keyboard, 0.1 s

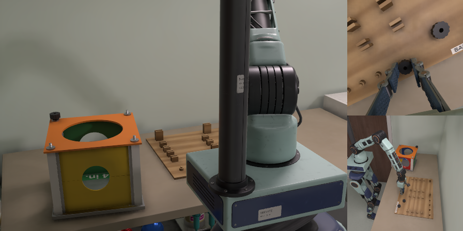R 223 662 1453, -1 100 1, 100 1 7, 31. Base. Camera 696, -1 33 94, 100 2 0

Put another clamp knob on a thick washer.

> r12 s5 q1 x31
